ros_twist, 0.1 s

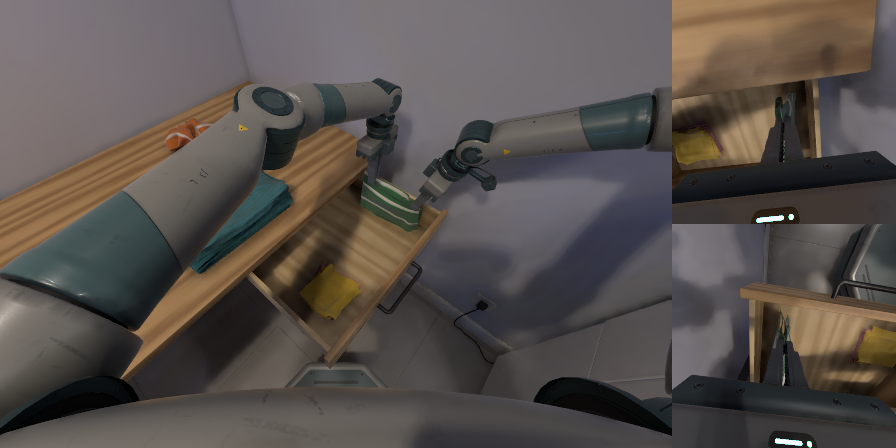R 611 -234 828, 16 20 -97, -76 65 0, 5. L 714 -116 826, -4 -2 -100, 76 -65 -2, 3. Base. Head 0 55. Camera 129 -3 1425, 57 0 -82, 0 -100 0

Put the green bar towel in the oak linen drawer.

right_twist: {linear: {x: 0.007, y: 0.003, z: -0.061}, angular: {x: -0.07, y: -0.03, z: -0.02}}
right_gripper: {position: 0.000}
left_twist: {linear: {x: 0.005, y: -0.003, z: -0.059}, angular: {x: -0.05, y: -0.05, z: -0.03}}
left_gripper: {position: 0.000}
cmd_vel: {linear: {x: 0.000, y: 0.000}, angular: {z: 0.00}}
head: {pan: 0.00, tilt: 0.00}
